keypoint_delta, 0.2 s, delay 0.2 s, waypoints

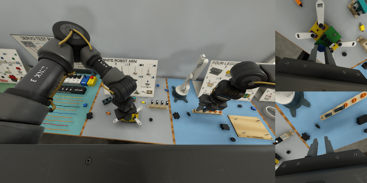R 393 526 233, 0 100 0, 95 0 -32, 23. L -64 564 199, 0 100 0, 91 0 42, 24. Base. Head 0 55. Camera 1471, 0 82 57, 100 0 0

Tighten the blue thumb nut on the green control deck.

R500500500499500500499500500 L500500502514500492486500508 B500500500 E501500
